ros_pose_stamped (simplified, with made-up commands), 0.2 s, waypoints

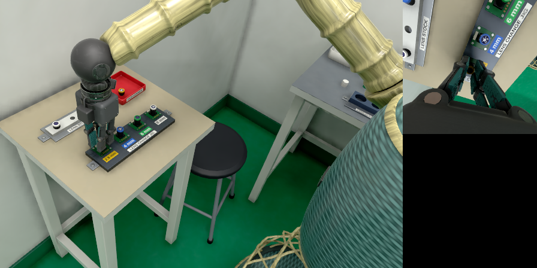R 693 267 853, 0 1 -100, -99 -11 0, 15. Base. Camera 230 625 1480, 33 -63 -71, -80 -59 15
pose: {position: {x: 0.6927, y: 0.2667, z: 0.8535}, orientation: {x: -0.744, y: 0.668, z: 0.003, w: 0.002}}
gripper: {position: 0.0154}
base: {forward: 0.0000, left: 0.0000, turn_left: 0.000}

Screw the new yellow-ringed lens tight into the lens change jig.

pose: {position: {x: 0.6928, y: 0.2667, z: 0.8534}, orientation: {x: -0.742, y: 0.670, z: 0.002, w: 0.001}}
gripper: {position: 0.0314}
base: {forward: 0.0002, left: 0.0000, turn_left: 0.000}
